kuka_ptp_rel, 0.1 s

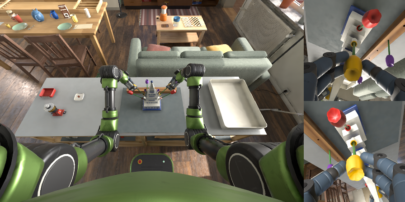R joints 0 16 107 14 -86 -147, 592 -123 1085, -3 53 -85, -94 27 20, 17, tips 0 -18 145, 12 17 146, -12 16 147. L joints -1 15 109 11 -85 -146, 588 123 1083, 0 -51 -86, 94 30 -18, 18, tips 0 18 145, 12 -16 146, -12 -18 146. Torso joints 745. Base. Head 0 60. Camera 101 0 1734, 49 0 -87, 0 -100 0

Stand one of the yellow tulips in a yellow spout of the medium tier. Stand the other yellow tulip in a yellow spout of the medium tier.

R: PTP_REL {A1 0.12, A2 0.09, A3 0.08, A4 0.07, A5 -0.19, A6 -0.06}
R: GRIP(3.1)
R: SET_thumb({thumb_x 0.0, thumb_y -6.0, thumb_z 2.0})
R: SET_index({index_x 0.0, index_y 6.0, index_z 2.0})
R: SET_middle({middle_x 0.0, middle_y 7.0, middle_z 2.0})
L: GRIP(3.1)
L: SET_thumb({thumb_x 0.0, thumb_y 6.0, thumb_z 2.0})
L: SET_index({index_x 0.0, index_y -6.0, index_z 2.0})
L: SET_middle({middle_x 0.0, middle_y -5.0, middle_z 2.0})
